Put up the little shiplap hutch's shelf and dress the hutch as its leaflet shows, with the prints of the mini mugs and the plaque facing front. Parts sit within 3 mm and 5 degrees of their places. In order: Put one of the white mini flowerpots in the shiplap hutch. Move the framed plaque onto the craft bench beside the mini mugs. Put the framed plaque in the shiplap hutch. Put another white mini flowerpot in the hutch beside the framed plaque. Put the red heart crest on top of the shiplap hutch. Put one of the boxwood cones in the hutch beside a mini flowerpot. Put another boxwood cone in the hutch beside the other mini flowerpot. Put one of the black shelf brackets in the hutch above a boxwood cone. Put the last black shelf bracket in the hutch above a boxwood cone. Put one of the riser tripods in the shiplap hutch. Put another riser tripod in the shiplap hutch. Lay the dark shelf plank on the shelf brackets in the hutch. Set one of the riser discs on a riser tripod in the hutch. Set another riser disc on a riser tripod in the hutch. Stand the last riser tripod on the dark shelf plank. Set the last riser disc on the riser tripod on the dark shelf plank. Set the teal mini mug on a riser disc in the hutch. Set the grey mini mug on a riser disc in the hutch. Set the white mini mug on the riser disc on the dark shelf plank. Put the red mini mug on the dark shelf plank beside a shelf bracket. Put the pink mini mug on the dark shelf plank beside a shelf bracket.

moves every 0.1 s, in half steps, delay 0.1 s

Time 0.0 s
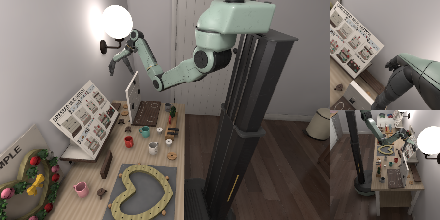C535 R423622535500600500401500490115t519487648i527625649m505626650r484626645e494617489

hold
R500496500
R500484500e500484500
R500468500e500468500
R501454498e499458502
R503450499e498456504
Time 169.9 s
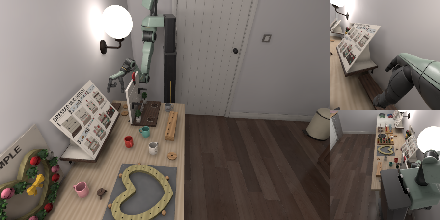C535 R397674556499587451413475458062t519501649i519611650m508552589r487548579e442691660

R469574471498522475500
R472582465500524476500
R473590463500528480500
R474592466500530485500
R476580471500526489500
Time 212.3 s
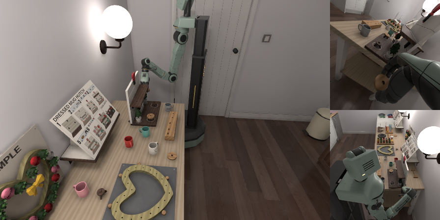C535 R451708633500600498490498401054t520514649i531587650m508587650r487549573e513702690

B495500494
B490500488
B485500482
B480500476
B475501470
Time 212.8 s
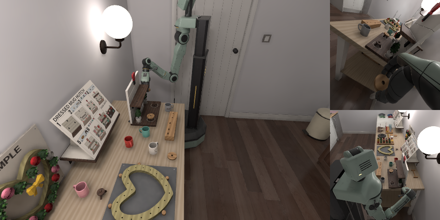C535 R453708635500600498486498401054t520514649i531587650m508587650r487549573e517702690

B471501465
R501500503 B466501461
B462501456
B458502450
R500498500500502500500 B455502445
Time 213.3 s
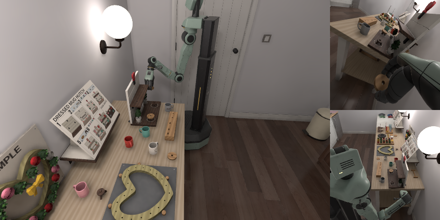C535 R463708646500600498470498405054t520514649i531587650m508587650r487549573e538702689

B453502443
B451503439
B448503436
B447503436
B445503434
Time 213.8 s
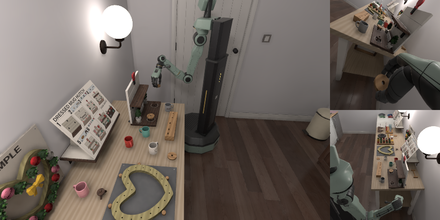C535 R478708657499600498450498413054t520514649i531587650m508587650r487549573e559702684

B445504433
B445504433
B446504435
B446503436
B448503438
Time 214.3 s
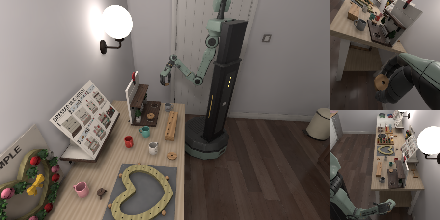C535 R502708666499600499427498431054t520514649i531587650m508587650r487549573e589702668

B450503439
B452503442
B455503446
B459503450
B462502455
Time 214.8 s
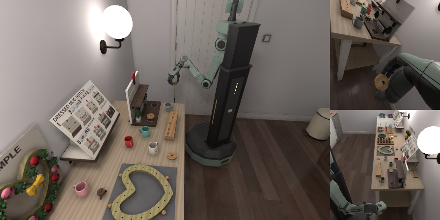C535 R523708668498600499414498450054t520514649i531587650m508587650r487549573e607702651

B466502461
R498500499 B470502464
B474501470
B479501477
B485501482
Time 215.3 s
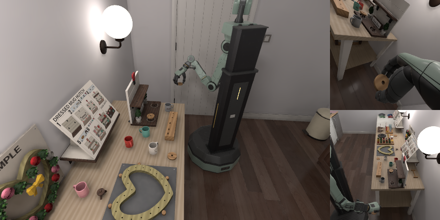C535 R535708666498600499407498462054t520514649i531587650m508587650r487549573e616702638

B490501487
R500502500 B495501492
B497501498
B496501503
B492501510
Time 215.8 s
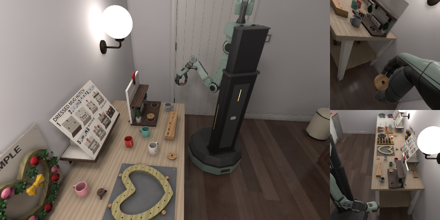C535 R538708665498600499406498465054t520514649i531587650m508587650r487549573e617702635

B487501517
B483500525
R499498497 B479500533
B474500539
R499500497500498500500 B470499546
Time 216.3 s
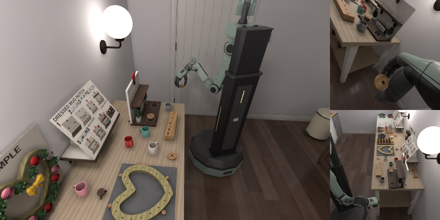C535 R535708649499600499409498459054t520514649i531587650m508587650r487549573e617702623

B467499553
B463498556
B460498560
B458497563
B455497566
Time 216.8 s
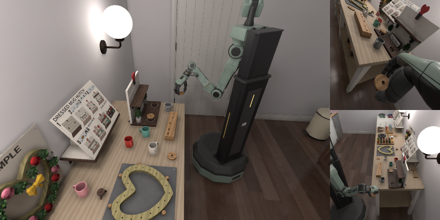C535 R534708610499600499419498442054t520514649i531587650m508587650r487549573e619702598

B453496567
B451496569
R501498498502500501500 B449496569
B448495570
B449495570
